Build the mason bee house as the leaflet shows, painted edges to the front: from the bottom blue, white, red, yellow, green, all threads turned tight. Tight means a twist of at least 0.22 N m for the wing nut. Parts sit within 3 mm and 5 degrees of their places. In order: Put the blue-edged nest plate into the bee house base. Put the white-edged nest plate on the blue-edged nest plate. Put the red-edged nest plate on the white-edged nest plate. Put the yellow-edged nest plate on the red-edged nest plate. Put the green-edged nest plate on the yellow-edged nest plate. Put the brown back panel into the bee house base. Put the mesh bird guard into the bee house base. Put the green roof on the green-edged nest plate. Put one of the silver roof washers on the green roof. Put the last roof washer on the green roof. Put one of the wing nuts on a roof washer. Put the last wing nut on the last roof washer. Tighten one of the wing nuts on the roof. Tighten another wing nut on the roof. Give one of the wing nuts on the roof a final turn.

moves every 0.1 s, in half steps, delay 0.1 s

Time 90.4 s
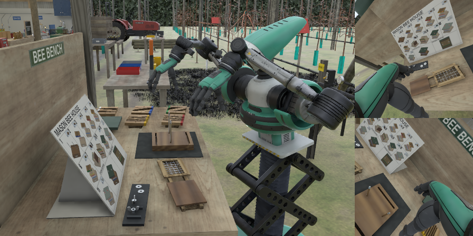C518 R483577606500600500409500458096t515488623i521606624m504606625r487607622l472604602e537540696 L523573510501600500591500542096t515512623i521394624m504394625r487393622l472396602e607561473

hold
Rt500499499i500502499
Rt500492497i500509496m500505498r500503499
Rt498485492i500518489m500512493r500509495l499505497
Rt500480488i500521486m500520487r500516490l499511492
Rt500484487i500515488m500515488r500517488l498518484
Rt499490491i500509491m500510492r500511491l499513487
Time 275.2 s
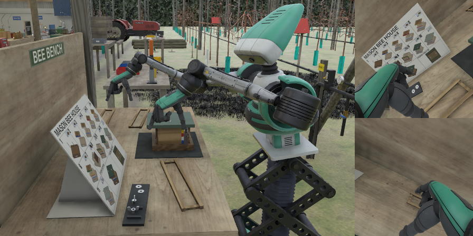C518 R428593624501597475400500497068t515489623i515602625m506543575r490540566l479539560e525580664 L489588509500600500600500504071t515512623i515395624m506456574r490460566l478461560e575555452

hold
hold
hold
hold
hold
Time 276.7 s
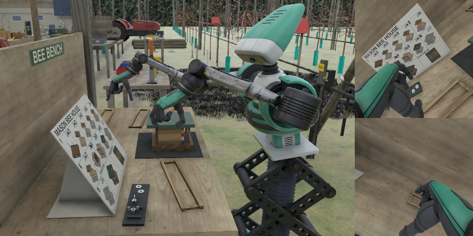C518 R428593624501597475400500497068t515489623i515602625m506543575r490540566l479539560e525580664 L489588509500600500600500504031t516485609i516421611m506456574r490460566l478461560e576555452

Lt501494499i500502500
Lt500497499i500504499m500500499r500500499l501500499
Lt500501499i500503499m501500500
Lt500499499i501505498m501500500
Lt500498500m500500501
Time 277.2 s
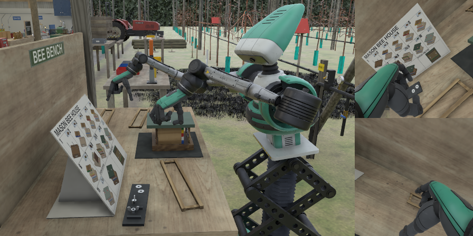C518 R428593624501597475400500497068t515489623i515602625m506543575r490540566l479539560e525580664 L489588509500600500600500504021t516478606i517428608m507456574r490460566l479461559e576555452

Lt500497500i500502500m499500500
Lt500498499i500503499m499500499
Lt501499500i500501500m500500499
Lt500499500i500502500
Lt500500501i500499501m500500501
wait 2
L480534474500514500500
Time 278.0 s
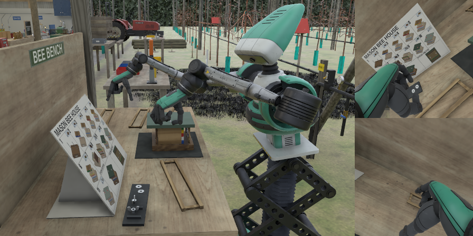C518 R428593624501597475400500497068t515489623i515602625m506543575r490540566l479539560e525580664 L489588509500600500600500504017t517475607i517431608m506457574r490460566l479461559e576555452

L460570446500530500500
L450588432500534500500
L450588432500534500500
L451586436499536502500
L453584437501536503500
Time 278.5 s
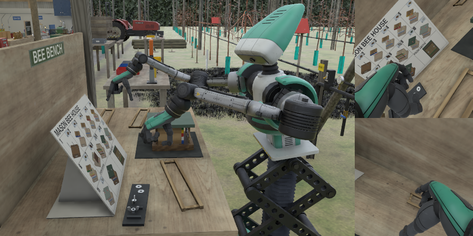C518 R428593624501597475400500497068t515489623i515602625m506543575r490540566l479539560e525580664 L479607495501600500597499478017t517475607i517430608m506456574r490460566l479461559e577563450

L454580438501532503500
L457574443499530502500e466506510
L465560455499524502500e469502511
L474542468499516502500
L490522483499510502500
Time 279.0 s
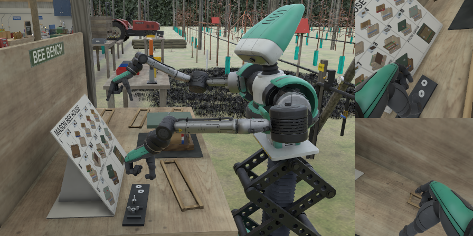C518 R428593624501597475400500497068t515489623i515602625m506543575r490540566l479539560e525580664 L468626481500600500588500452017t517475607i517430608m506456574r490460566l479461559e569566453

hold
L500498500
hold
L500502500
L505516504500498500500
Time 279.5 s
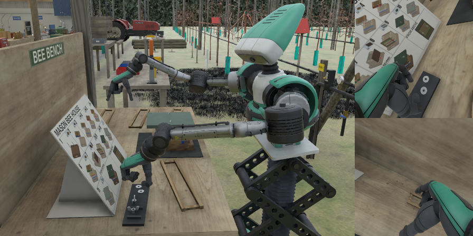C518 R428593624501597475400500497068t515489623i515602625m506543575r490540566l479539560e525580664 L467628480500600500586500450017t517475607i517430608m506457574r490460566l479461559e568566453

L510530506
L508532506500498500500
L505528504500498500500
L503522503
L502514501
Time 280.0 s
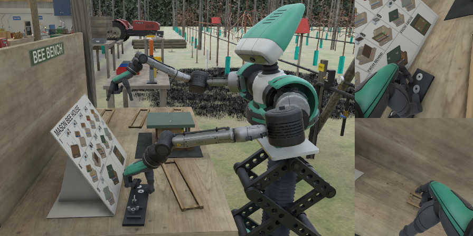C518 R428593624501597475400500497068t515489623i515602625m506543575r490540566l479539560e525580664 L468635481500600500587500451017t517475607i517430608m506457574r490460566l479461559e569568453

hold
hold
Lt501497500i500503500
Lt501495500i500505500
hold
L500502500i500505500
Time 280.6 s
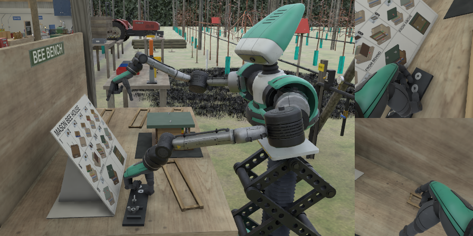C518 R428593624501597475400500497068t515489623i515602625m506543575r490540566l479539560e525580664 L468636481500600500587500451011t517472607i517434608m506457574r490460566l479461559e569568453

Li501505500
Lt500499500i501505500
Lt500498500i501505500
Lt500497500i500505500
Li500502500
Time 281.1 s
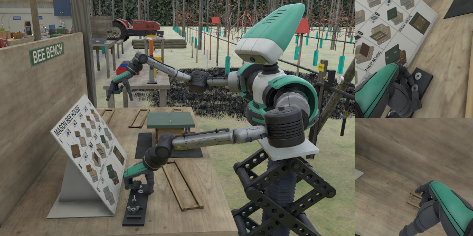C518 R428593624501597475400500497068t515489623i515602625m506543575r490540566l479539560e525580664 L468636481500600500587500451007t517470607i518440608m506457574r490460566l479461559e569568453

Lt500498499i500502499m500500499
Lt501497498i501503498m500500497r500500497l500500498
hold
Lm500500497r500500497l501500497
Lt500498498m500500497r500500497
Lm500500497r500500497l501499498
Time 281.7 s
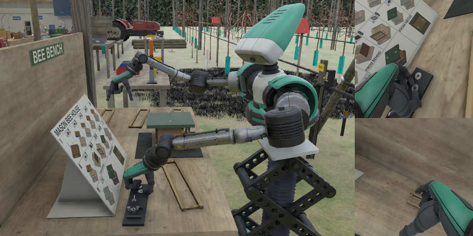C518 R428593624501597475400500497068t515489623i515602625m506543575r490540566l479539560e525580664 L468636481500600500587500451006t518469607i519439608m506456570r490460562l479461556e569568453

L502500501m500500497r500500497l500500498
L502486501
L501470507500502500500m500500497r500499498l500499498
L504448528500510500500
L508434553500522500500
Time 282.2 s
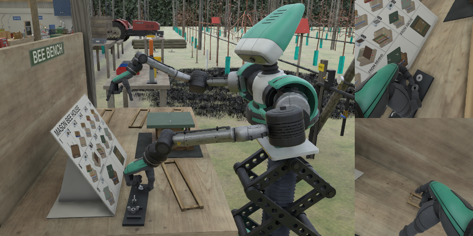C518 R428593624501597475400500497068t515489623i515602625m506543575r490540566l479539560e525580664 L469630483500600500586500448006t518469606i519439608m506456566r491460559l479460553e569567452

L512432581500534500500i500505498m500499499r499499499l500499499
L515438599500540500500
L516442608500542500500e467476517
L516442608500544500500
L517444609500544500500
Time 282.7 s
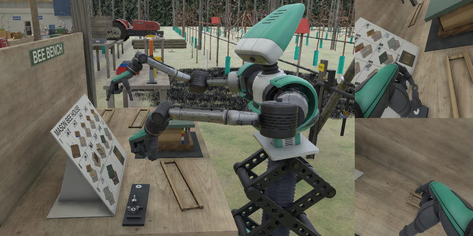C518 R428593624501597475400500497068t515489623i515602625m506543575r490540566l479539560e525580664 L473613509499600500562500421007t518469606i518439608m506456565r490459558l478459552e563562456

L518452612501544498500
L518458614501544498500e448480537
L517462615500542500500e445476544
L519464616500542500500e444476550
L519466616503544499500e441484558
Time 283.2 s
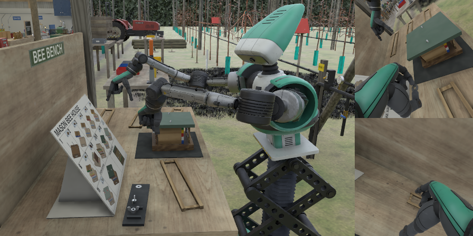C518 R428593624501597475400500497068t515489623i515602625m506543575r490540566l479539560e525580664 L477602540500600499525499403007t518469606i518439608m506456565r490459558l478459552e548556467

L519468616503544499500e440486566
L519472616500542500500e441488575
L518476618500542500500t498498499i501505497r500499499e444490583
L520482619502542501500e444496592
L519490621502544501500e449502602
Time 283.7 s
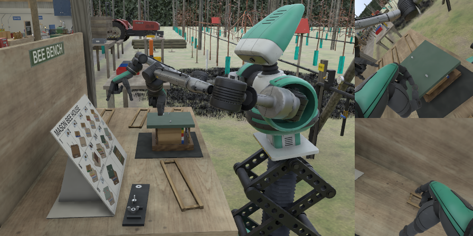C518 R428593624501597475400500497068t515489623i515602625m506543575r490540566l479539560e525580664 L482595572500600500485500401007t517469607i518439608m506456565r490458557l478459552e532553488

L520496619500542500500e456504610
L519498616500540500500e464508617
L517504605502538501500e475510613
L512518576502528501500
L508528544500516500500
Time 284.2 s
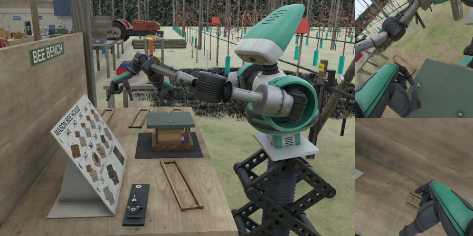C518 R428593624501597475400500497068t515489623i515602625m506543575r490540566l479539560e525580664 L487596600500600500451500413007t517469607i518439608m506456565r490458557l479459552e524555517

L504522517
hold
hold
hold
L504512502499500502500
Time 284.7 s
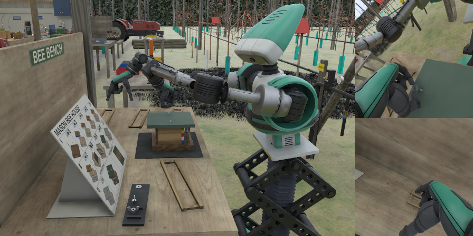C518 R428593624501597475400500497068t515489623i515602625m506543575r490540566l479539560e525580664 L487599602501600500449500414007t517469607i518439608m506456565r490458557l479459552e524557520

L506524502497500501500
L504522502
L502514501498500499500
L503508499
hold
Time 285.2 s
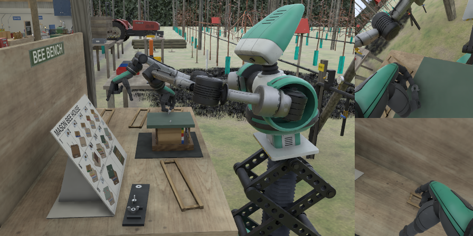C518 R428593624501597475400500497068t515489623i515602625m506543575r490540566l479539560e525580664 L488604603500600498449499414007t517469607i518439608m506456565r490458557l479459552e523559520

hold
L500500500
hold
L500504500498500499500
L500506500
L500508500
L503508499
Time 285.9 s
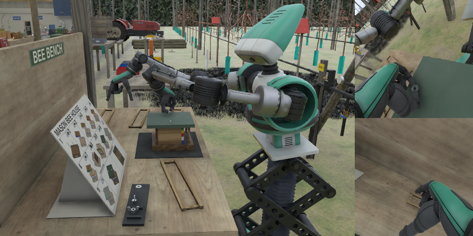C518 R428593624501597475400500497068t515489623i515602625m506543575r490540566l479539560e525580664 L488605603501600497449498414007t517469607i518439608m506456565r490458557l479459552e523560520

L503508499
L500508500t501498498i501504498
Lt501500498i501503499m500500501r500500501l500500501
Lm500500502r500500502l500501502
hold
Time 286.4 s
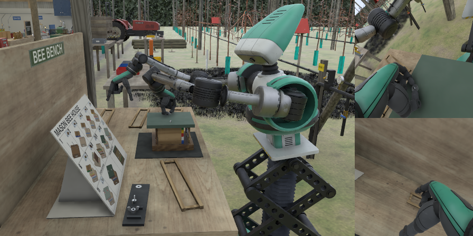C518 R428593624501597475400500497068t515489623i515602625m506543575r490540566l479539560e525580664 L488607603501600497449498414007t517469606i518440608m506456565r490458558l478459553e523560520

Lm500501502r500500502
Lt500499500i500502499
Li500501500m500500499r500500499
Lt500501500i500499500r500500499
Lt500502500i500498500
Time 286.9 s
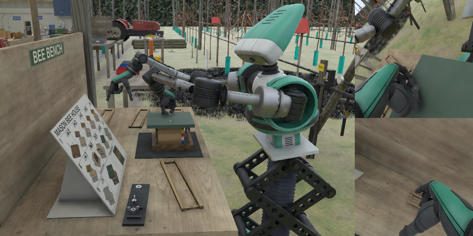C518 R428593624501597475400500497068t515489623i515602625m506543575r490540566l479539560e525580664 L488607603501600497449498414007t518469606i518440608m506456567r490458559l478460554e523560520

Lt500503500i500497500
Lt499507501i499492500m500500503r500500502l500500502
Lt500505500m500500506r500502503
Lt500502500m500500506r500502504
Li499498500m500500505r500502503l500500502
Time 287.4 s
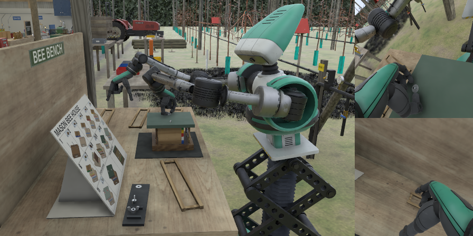C518 R428593624501597475400500497068t515489623i515602625m506543575r490540566l479539560e525580664 L488607603501600497449498414017t517476607i518432608m506456570r490459561l478460556e523560520

Lr500500502
Lr500500502
L500490500l501500501
L500480500r500500502l501500501
L502466501e506476502
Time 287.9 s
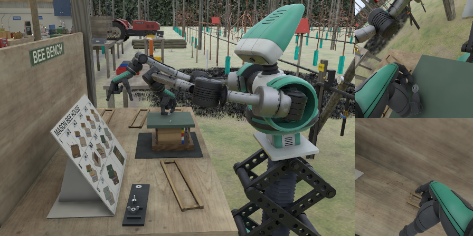C518 R428593624501597475400500497068t515489623i515602625m506543575r490540566l479539560e525580664 L488605603501600497449498414017t517475606i517431608m506456574r490460565l478460558e523560520

L503460499l500501501e505474504
L503472499e504484502
Le498498504
Ll501500501
hold
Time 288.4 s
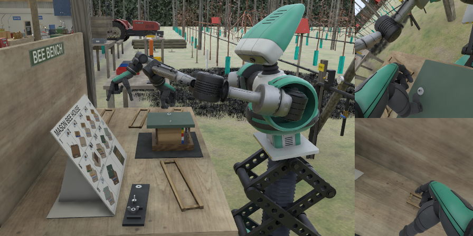C518 R428593624501597475400500497068t515489623i515602625m506543575r490540566l479539560e525580664 L488599603501600497449498414017t517475606i517431608m506456574r490460566l478461559e524556521

L499498491500498500500
L490496450500488500500
L481494405500476500500
L476494382502470501500e521490387
L477496378502468501500e531490389
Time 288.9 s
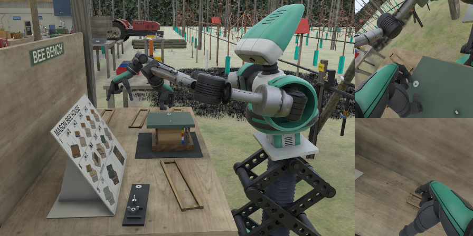C518 R428593624501597475400500497068t515489623i515602625m506543575r490540566l479539560e525580664 L485599589501600497459498409017t517475606i517431608m506456574r490460566l479461560e526556504

L478500382500470500500e534498404
L479506385498470499500e539502412
L479514385500470500500e541510417
L477522384500470500500e545514423
L477526384500470500500e546514432
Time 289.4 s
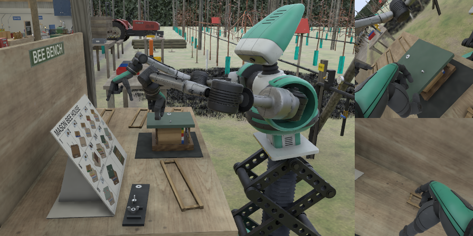C518 R428593624501597475400500497068t515489623i515602625m506543575r490540566l479539560e525580664 L479601557501600499487499401017t517475606i517431608m506456574r490460566l479461560e537557479

L479526385500470500500e547512439
L478528387500470500500
L477532389500470500500
L479538389500470500500
L478542391499470502500e539518464
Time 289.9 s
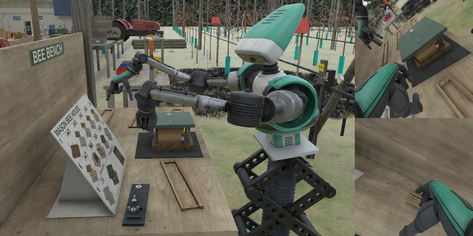C518 R428593624501597475400500497068t515489623i515602625m506543575r490540566l479539560e525580664 L473609527501600500516500401017t517475606i517431608m506456574r490460566l479461560e549562465

L479548394499470502500e534516471
L480552396499470502500e527520477
L482552402500470500500e527518481
L483548411500474500500e518516488
L486538429499480502500
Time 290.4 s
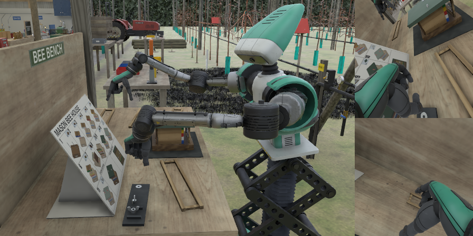C518 R428593624500597475400500497068t515489623i515602625m506543575r490540566l479539560e525580664 L468623498501600501543500410017t517475606i517431608m506456574r490460566l479461560e556567459

L491528449497484501500
L494514472
hold
L501498503500500500500
hold
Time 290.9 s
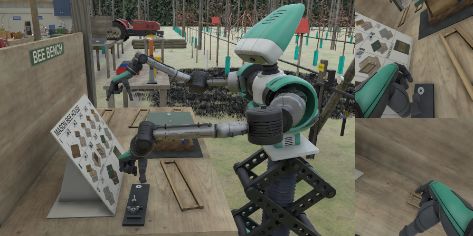C518 R428593624501597475400500497068t515489623i515602625m506543575r490540566l479539560e525580664 L466628489500600500551500414017t517475606i517431608m506456574r490460566l479461560e557569458

L500502500
L498516499
L499530502
L499534502
L500530500
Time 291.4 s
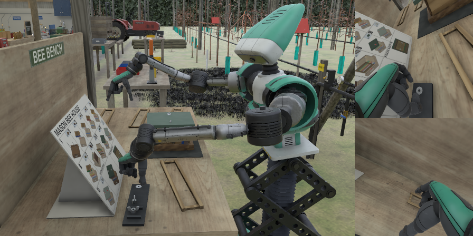C518 R428593624501597475400500497068t515489623i515602625m506543575r490540566l479539560e525580664 L466632489500600500551500414017t517475606i517431608m506456574r490460566l479461560e556571459

L500520500502502501500
L500512500
hold
hold
hold
hold
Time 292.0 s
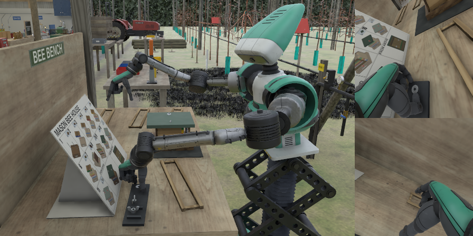C518 R428593624501597475400500497068t515489623i515602625m506543575r490540566l479539560e525580664 L465636489500600501550501414017t517475606i517431608m506456574r490460566l479461560e556572459

Lt500495500i500505500
hold
L501502498
Li500505500
Lt500499500
L500502500t500498500i500505500
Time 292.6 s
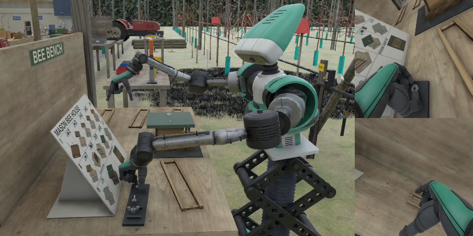C518 R428593624501597475400500497068t515489623i515602625m506543575r490540566l479539560e525580664 L465636489500600501550501414008t517470606i518438608m506456574r490460566l479461560e556572459

Lt500497500i500505500
Lt500497500
Lt500500499i500501499
Lt501497498i501503498m500500498r500499498l500500498
Lm500500497r500500497
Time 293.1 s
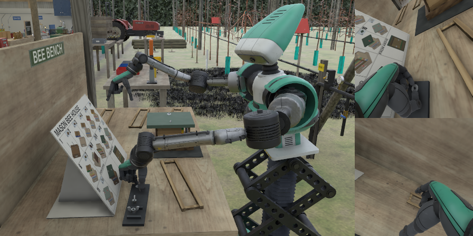C518 R428593624501597475400500497068t515489623i515602625m506543575r490540566l479539560e525580664 L465636489500600501550501414007t517469606i518439607m506456573r490460566l479461559e556572459

Lt500496499i500504499m500500497r500500497l500500497
Li500504499m500500497r500500497
Lm500500497r500500497l501500498
Lm500500497r500500497l501499498
L502496501
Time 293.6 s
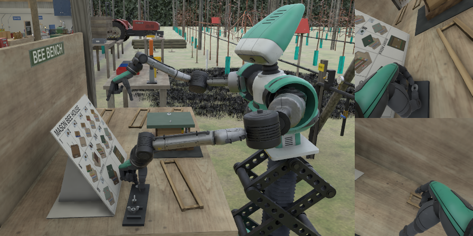C518 R428593624501597475400500497068t515489623i515602625m506543575r490540566l479539560e525580664 L465636489500600501550501414006t517469607i518439608m506456568r490460561l479460555e556572459

L502482501m500500497r500499497l500500498
L504464512499502502500
L508448532499508502500t500498498l500499498
L517444559500516500500t500499499i500503499m500500501r499499500l500499500
L524450584500524500500
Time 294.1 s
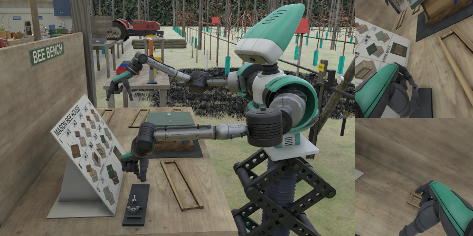C518 R428593624501597475400500497068t515489623i515602625m506543575r490540566l479539560e525580664 L467626496500600500545501411006t517469607i518439608m506456566r490459558l479459553e557569459

L526456598500526500500i501503498m500500502r500499502l500500501e483482510
L527458602501528498500e479480515
L529458601501528498500e474478520
L529456601500528500500
L529456601500528500500
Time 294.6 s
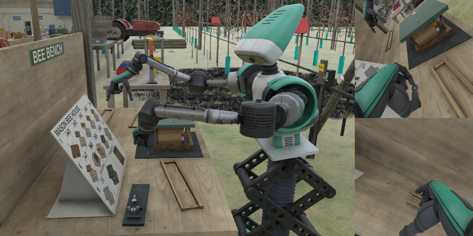C518 R428593624500597475400500497068t515489623i515602625m506543575r490540566l479539560e525580664 L475615523500600500521500402006t517469607i518439608m506456567r490458560l478459554e552564463

L529462601500528500500
L527458602500528500500e460480538
L528458600501528498500e461476542
L528458600503528499500e461476547
L529456601502526501500
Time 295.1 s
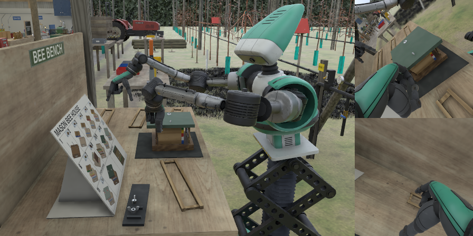C518 R428593624501597475400500497068t515489623i515602625m506543575r490540566l479539560e525580664 L482604550500600500494500400006t517469607i518439608m506456568r490458560l478459554e541559473

L529460597500526500500
L527462591500526500500
L519478575502520501500
L514506549502514501500e479498535
L509518525
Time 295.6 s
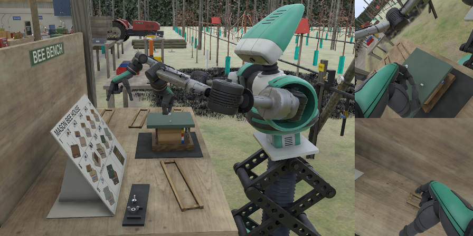C518 R428593624501597475400500497068t515489623i515602625m506543575r490540566l479539560e525580664 L488597572500600500474500403006t517469607i518439608m506456568r490458560l478459554e533556486

L505510509501502498500
hold
hold
hold
L502512501
L506524502501500503500
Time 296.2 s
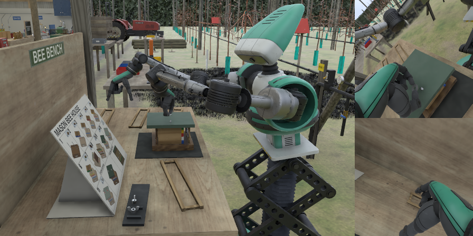C518 R428593624501597475400500497068t515489623i515602625m506543575r490540566l479539560e525580664 L489599573501600500473500404006t517469607i518439608m506456568r490458560l478459554e532557487

L508524501
L506516500
L502510501
L500504500
hold
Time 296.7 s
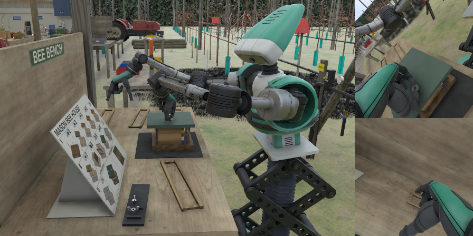C518 R428593624501597475400500497068t515489623i515602625m506543575r490540566l479539560e525580664 L490604574499600501473501404006t517469607i518439608m506456568r490458560l478459554e532559486

hold
L503502499498500499500
L503504499
L502506501
L502508501
L500508500
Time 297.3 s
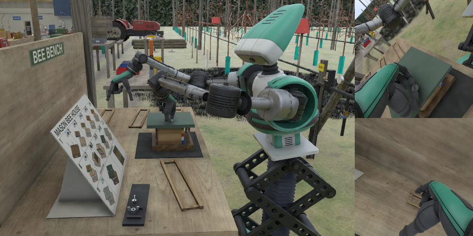C518 R428593624501597475400500497068t515489623i515602625m506543575r490540566l479539560e525580664 L490605574500600500473500404006t517469607i518439608m506456568r490458560l478459554e532559486

L500508500
hold
hold
hold
Li500501499
Lt500501500i500501500
